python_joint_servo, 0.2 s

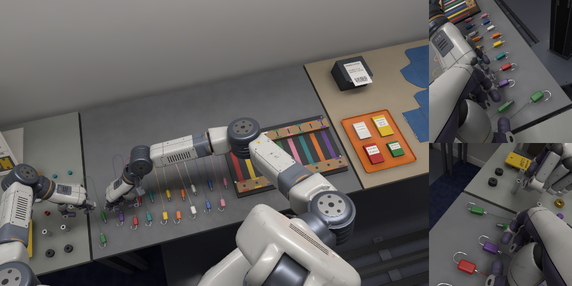R joints 69 7 -89 71 94 -46 -6, 497 164 849, -31 13 -94, 38 93 0, 14, tips 17 25 106, 18 65 107, 6 43 73, -10 40 66, -21 39 59. L joints 87 38 -109 57 133 -91 -93, 542 280 900, -27 15 -95, 37 93 4, 14, tips 17 -25 107, 18 -64 108, 6 -44 74, -10 -40 65, -21 -39 60. Torso joints 703. Base. Camera 77 97 1936, 36 -27 -89, -59 -81 0
right.servo_j([1.198, 0.115, -1.558, 1.247, 1.641, -0.802, -0.108])
right.gripper.move(0.014)
right.move_thumb(0.017, 0.025, 0.106)
right.move_index(0.018, 0.065, 0.107)
right.move_middle(0.006, 0.043, 0.073)
right.move_ring(-0.010, 0.040, 0.066)
right.move_little(-0.021, 0.039, 0.059)
left.servo_j([1.520, 0.658, -1.897, 0.992, 2.324, -1.590, -1.623])
left.gripper.move(0.014)
left.move_thumb(0.017, -0.025, 0.107)
left.move_index(0.018, -0.064, 0.108)
left.move_middle(0.006, -0.044, 0.074)
left.move_ring(-0.010, -0.040, 0.065)
left.move_little(-0.021, -0.039, 0.060)
torso.move(0.703)
base.move(0.000, 0.000, 0.000)

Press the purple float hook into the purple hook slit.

right.gripper.move(0.010)
right.move_thumb(0.017, 0.028, 0.105)
right.move_index(0.018, 0.061, 0.106)
right.move_middle(0.006, 0.044, 0.075)
right.move_little(-0.021, 0.040, 0.060)
left.gripper.move(0.010)
left.move_thumb(0.018, -0.029, 0.106)
left.move_index(0.018, -0.063, 0.108)
left.move_middle(0.006, -0.044, 0.075)
